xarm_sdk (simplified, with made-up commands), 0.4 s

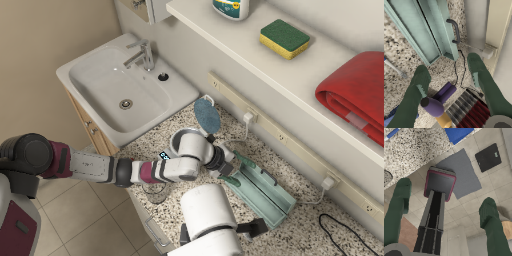R 527 15 426, 0 0 -100, 0 -100 0, 100. L 600 340 182, 67 10 -73, 56 57 60, 56. Camera 548 -176 1086, -10 59 -80, 99 10 -5
right.set_servo_cartesian([526.5, 15.3, 425.5, 180.0, 0.1, 0.0])
right.set_gripper_position(850)
left.set_servo_cartesian([600.3, 340.1, 181.8, 140.8, 19.0, 120.3])
left.set_gripper_position(479)

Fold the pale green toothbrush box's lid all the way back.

right.set_servo_cartesian([527.2, 15.5, 425.3, 180.0, 0.0, 0.0])
left.set_servo_cartesian([591.8, 334.0, 187.6, 140.8, 19.2, 120.4])
left.set_gripper_position(850)
